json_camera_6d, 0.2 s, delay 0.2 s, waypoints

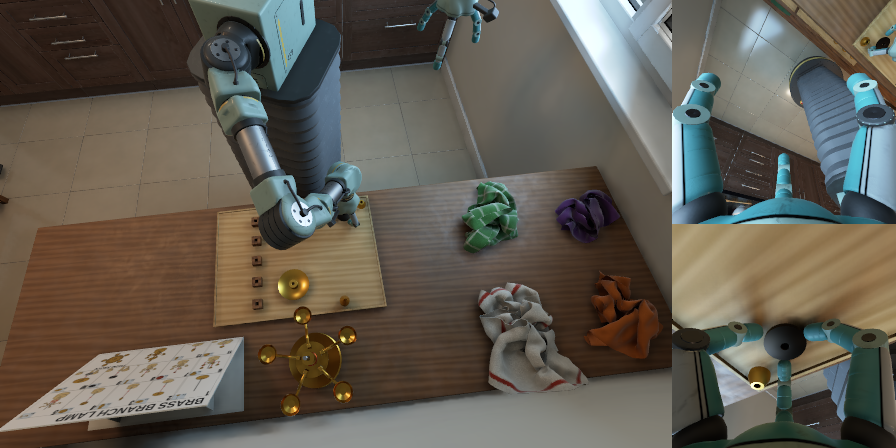R 28 -32 1096, 2 39 92, -56 -76 34, 51, tips 0 -34 137, 28 17 137, -29 17 138. L 277 -464 828, 2 39 92, -34 87 -36, 142, tips 0 82 147, 71 -41 147, -71 -41 147. Base. Camera 1010, -2 -39 -92
{"right": {"position": [0.028, -0.032, 1.096], "rotation": [-0.827, 0.525, -0.202, -0.562, -0.756, 0.336], "gripper": 0.051, "thumb": [0.000, -0.034, 0.137], "index": [0.028, 0.017, 0.137], "middle": [-0.029, 0.017, 0.138]}, "left": {"position": [0.277, -0.464, 0.828], "rotation": [0.939, 0.307, -0.152, -0.342, 0.867, -0.363], "gripper": 0.142, "thumb": [0.000, 0.082, 0.147], "index": [0.071, -0.041, 0.147], "middle": [-0.071, -0.041, 0.147]}, "base": [0.000, 0.000, 0.000]}

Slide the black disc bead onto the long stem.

{"right": {"position": [0.027, -0.030, 1.098], "rotation": [-0.832, 0.517, -0.202, -0.554, -0.761, 0.337], "gripper": 0.036, "thumb": [0.000, -0.029, 0.137], "index": [0.020, 0.012, 0.134], "middle": [-0.021, 0.012, 0.134]}, "left": {"position": [0.278, -0.463, 0.829], "rotation": [0.939, 0.307, -0.153, -0.342, 0.867, -0.363], "gripper": 0.142, "thumb": [0.000, 0.082, 0.147], "index": [0.071, -0.041, 0.147], "middle": [-0.071, -0.041, 0.147]}, "base": [0.000, 0.000, 0.000]}
